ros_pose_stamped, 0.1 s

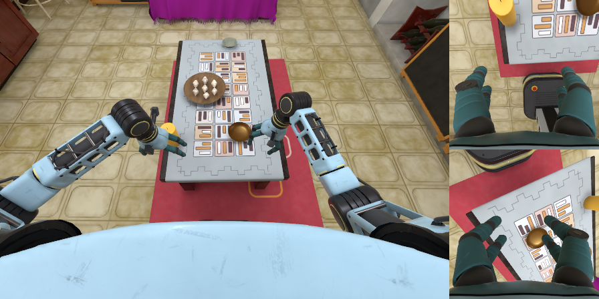R 450 -137 228, -5 28 -96, 35 91 24, 66, tips 19 -43 132, 19 39 133, -19 39 133, -19 -40 133. L 395 206 289, 16 -2 -99, -4 -100 1, 112, tips 19 66 131, 19 -66 131, -19 -66 131, -19 66 131. Camera 105 -3 860, 45 1 -89, 1 -100 0
right_pose: {position: {x: 0.4503, y: -0.1369, z: 0.2275}, orientation: {x: -0.172, y: -0.975, z: -0.132, w: 0.051}}
right_gripper: {position: 0.0664}
right_thumb: {thumb_x: 0.0186, thumb_y: -0.0433, thumb_z: 0.1325}
right_index: {index_x: 0.0186, index_y: 0.0394, index_z: 0.1329}
right_middle: {middle_x: -0.0186, middle_y: 0.0394, middle_z: 0.1329}
right_ring: {ring_x: -0.0186, ring_y: -0.0395, ring_z: 0.1329}
left_pose: {position: {x: 0.3950, y: 0.2064, z: 0.2887}, orientation: {x: 0.997, y: -0.018, z: 0.079, w: 0.009}}
left_gripper: {position: 0.1117}
left_thumb: {thumb_x: 0.0186, thumb_y: 0.0661, thumb_z: 0.1311}
left_index: {index_x: 0.0186, index_y: -0.0661, index_z: 0.1311}
left_middle: {middle_x: -0.0186, middle_y: -0.0660, middle_z: 0.1311}
left_ring: {ring_x: -0.0186, ring_y: 0.0661, ring_z: 0.1310}

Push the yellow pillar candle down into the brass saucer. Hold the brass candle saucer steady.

right_pose: {position: {x: 0.4717, y: -0.1326, z: 0.2338}, orientation: {x: -0.292, y: -0.926, z: -0.225, w: 0.080}}
right_gripper: {position: 0.0763}
right_thumb: {thumb_x: 0.0186, thumb_y: -0.0523, thumb_z: 0.1305}
right_index: {index_x: 0.0186, index_y: 0.0524, index_z: 0.1309}
right_middle: {middle_x: -0.0186, middle_y: 0.0524, middle_z: 0.1309}
right_ring: {ring_x: -0.0186, ring_y: -0.0525, ring_z: 0.1309}
left_pose: {position: {x: 0.4173, y: 0.2187, z: 0.3007}, orientation: {x: 0.990, y: -0.031, z: 0.140, w: 0.012}}
